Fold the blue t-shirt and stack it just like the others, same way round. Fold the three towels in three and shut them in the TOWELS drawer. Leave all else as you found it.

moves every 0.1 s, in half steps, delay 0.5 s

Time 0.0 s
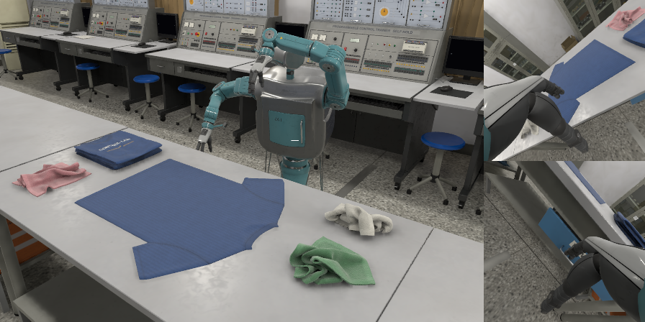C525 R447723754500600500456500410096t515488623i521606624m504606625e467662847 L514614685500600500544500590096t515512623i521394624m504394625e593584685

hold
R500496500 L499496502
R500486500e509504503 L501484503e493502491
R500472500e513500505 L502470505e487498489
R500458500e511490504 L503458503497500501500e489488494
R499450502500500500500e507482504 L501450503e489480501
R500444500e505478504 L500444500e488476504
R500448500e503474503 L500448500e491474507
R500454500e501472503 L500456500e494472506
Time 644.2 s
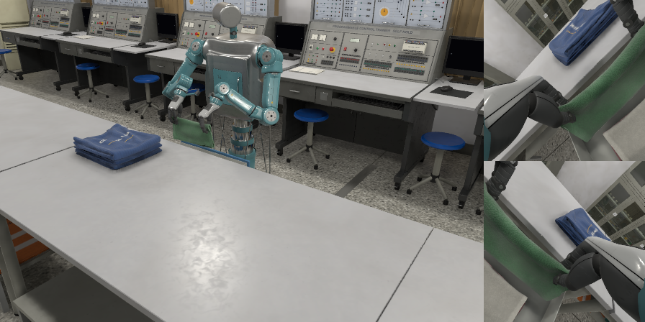C525 R410683768499600498449498414002t515531625i521549625m503548625e392662850 L452684738499600498566502575002t516467626i522450626m502450625e532671759

R516534527t504539482e502502524 L516534527506500496500
R516534527505500498500e506504525 L516534527504500495500
R516536527506500496500e509504524 L517536525504500495500
R514536526506500496500e509502524 L517536525506500496500
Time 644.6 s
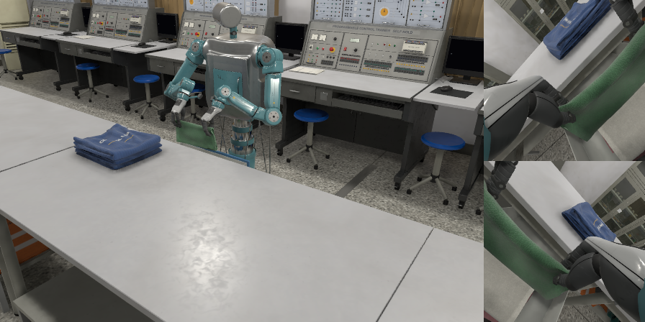C525 R413689773500600501449501414002t515531625i521549625m504548626e394664856 L455689743501600501566499575002t516467626i522450626m502450625e536673763

R514536526505500498500e509504524 L516538527
R518538527505500498500e509504524 L516538529503500497500
R519538530506500496500 L519538530506500496500
R517538529506500496500 L518536527506500496500
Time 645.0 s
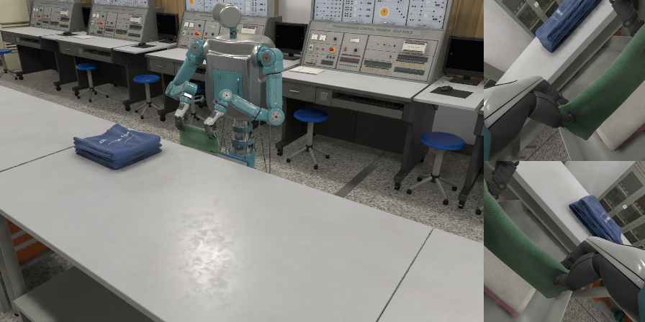C525 R417697779503600505449506414002t515531625i521549625m504548626e395664861 L458697748504600504566494575002t516467626i522450626m502450625e541674767

R516538527505500498500 L518538527504500495500
R514540522505500498500 L514540522504500495500e518498508
R511540517505500498500 L509540516506500496500
R505540510506500496500 L506540508506500496500
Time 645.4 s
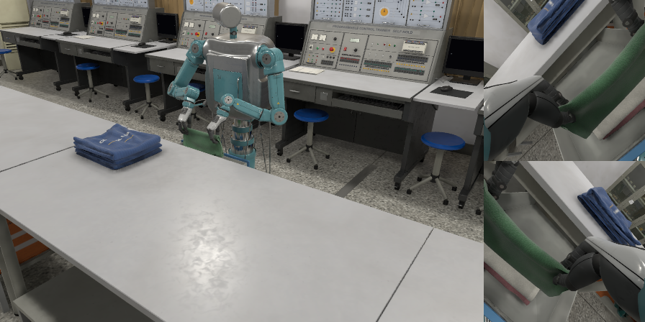C525 R421706785506599509449511415002t515531625i521548625m504548626e397665866 L463706755507599508565489575002t516467626i522450626m502450625e546675771

R501542503506500496500 L503542503506500496500
R499542497506500496500 L499542497506500496500
R496540494508500496500 L496540494506500496500
R490534486508500496500 L490534486506500496500
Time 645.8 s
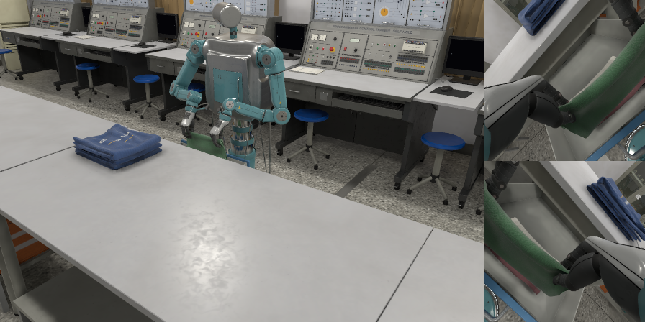C525 R424714790508599513449515415002t515531625i521548625m504548626e399666870 L465714760510599511565485575002t516467626i521450626m502450625e549675774

R484530478506500496500 L484530480506500496500
R483526477508500496500 L483526475506500496500
R483524477508500496500 L483524475506500494500
R484524478508500496500 L484524478506502494500
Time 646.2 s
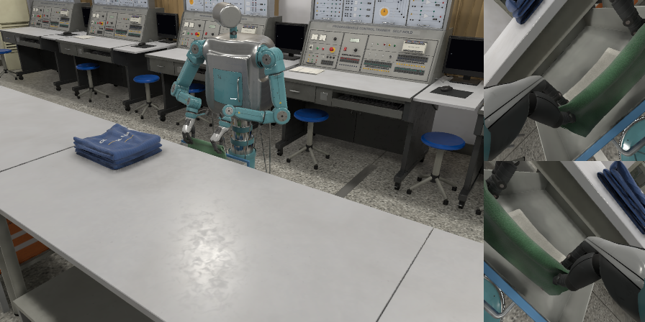C525 R424722790510598517450520416002t515531625i521548625m504548626e401667869 L465722759513598515564480574002t516467626i521450626m502450625e548675774

R486524480506502496500 L486524480506500494500
R488524481506500496500 L488522481506500496500
R487522483508500496500 L487522483506500496500
R487520483508500496500e495498473 L487520483506500496500
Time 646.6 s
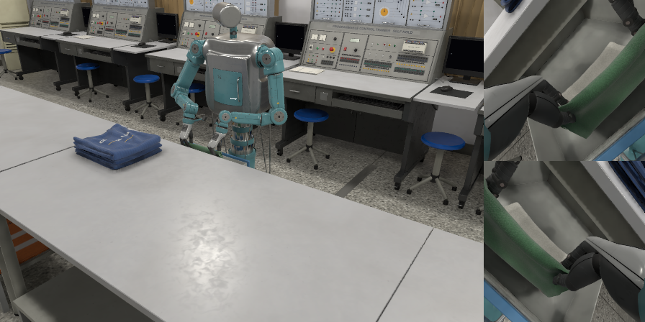C525 R421728785513597522450526417002t515531625i521548625m504547626e401668864 L462728755517597519563474573002t516467626i521450626m502450625e543675772

R486518485506500496500 L488518485506500496500
R490518486505500498500 L490518486506500496500
R490516486505500498500 L490518486
R492516487505500498500 L490516486503500497500
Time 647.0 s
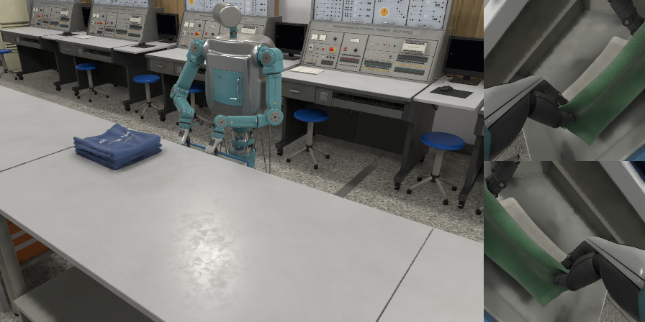C525 R418733781517595528451532419002t515531625i521548625m504547625e401668858 L459734751521595524562468572002t516467626i521450625m502450625e537675769

R489514488503500497500 L492514487503500497500
R491514489503500497500 L492512487503500497500
R491512489503500497500 L493512489503500497500
R491512489505500498500 L491512489503500497500
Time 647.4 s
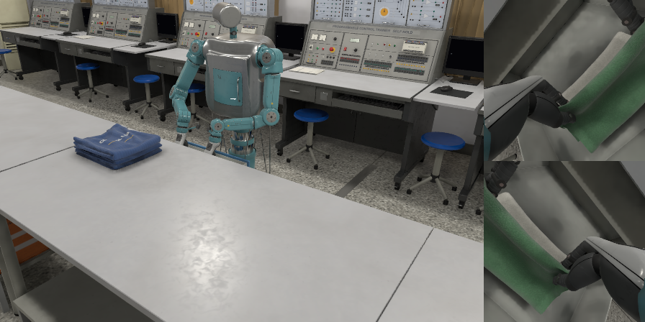C525 R416737778518593531452536420002t515531625i521548625m504547625e401668853 L457737748523593527561464570002t516467626i521450625m502450625e532674767

R491510489 L491510489503500497500
R493510489505500498500 L493510489503500497500
R493508491 L493508489503500497500
R493508491503500499500 L493508491503500497500
